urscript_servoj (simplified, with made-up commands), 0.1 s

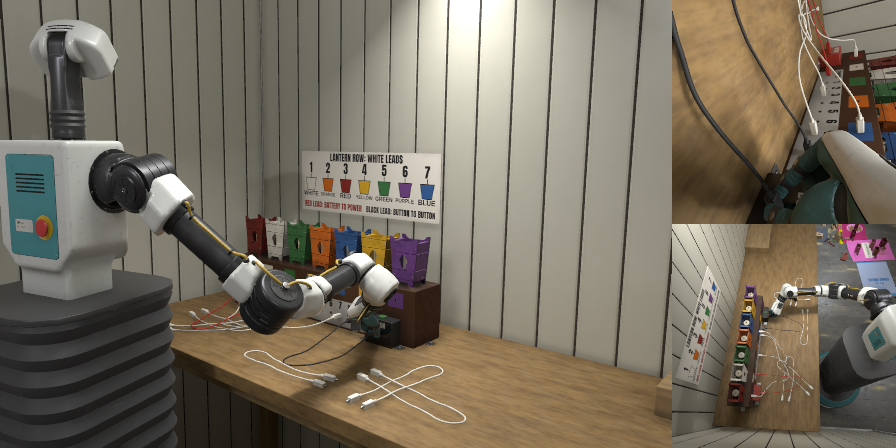R joints 11 46 84 81 -58 -102, 518 -443 41, 61 -16 -78, 25 97 0, 0, tips 18 36 124, 16 56 126, 7 46 62, -10 43 56, -22 42 51. Torso joints 415. Base. Camera -829 -1026 530, 88 45 -14, 46 -89 0
servoj([0.1935, 0.7992, 1.4636, 1.4202, -1.0148, -1.7826])
rq_move(254)
set_thumb([0.018, 0.036, 0.124])
set_index([0.016, 0.056, 0.126])
set_middle([0.007, 0.046, 0.062])
set_ring([-0.010, 0.043, 0.056])
set_little([-0.022, 0.042, 0.051])
set_torso([0.415])
set_base([0.000, 0.000, 0.0000])

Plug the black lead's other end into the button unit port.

servoj([0.2040, 0.7948, 1.4526, 1.4130, -1.0113, -1.7909])
set_thumb([0.017, 0.057, 0.115])
set_index([0.020, 0.033, 0.116])
set_little([-0.021, 0.041, 0.052])
set_base([0.000, 0.000, -0.0001])
